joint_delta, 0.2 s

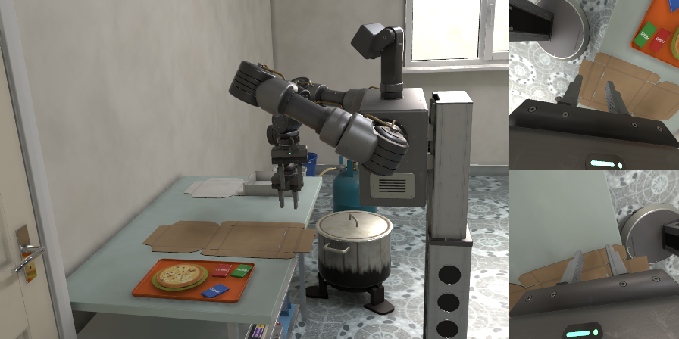R joints 98 36 -122 121 -69 -9 89, 424 -289 68, 0 -11 -99, -99 11 -1, 42. L joints 117 -3 -99 118 -69 22 -49, 355 -6 248, -2 4 -100, 99 14 -2, 43. Torso joints 727. Base. Camera 40 1595 804, 25 -92 -29, -97 -24 -7

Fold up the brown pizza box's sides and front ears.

R493500498496504493497500 L473504475495495470780500 B500500500
